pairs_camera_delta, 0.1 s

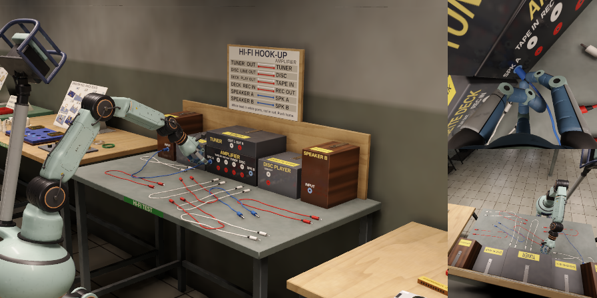R -82 50 2610, 63 58 51, -41 81 -42, 19, tips 0 28 101, 10 9 144, -8 8 144. Base. Camera 745, 0 -97 -24

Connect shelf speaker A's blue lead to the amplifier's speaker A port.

position x=+1 y=+4 z=+1 rotation rx=+0.4 ry=-0.2 rz=-0.5 grip=-17 index index_x=-14 index_y=-9 index_z=-8 middle middle_x=+14 middle_y=-10 middle_z=-10 | base forward=+0 left=+0 turn_left=+0.0
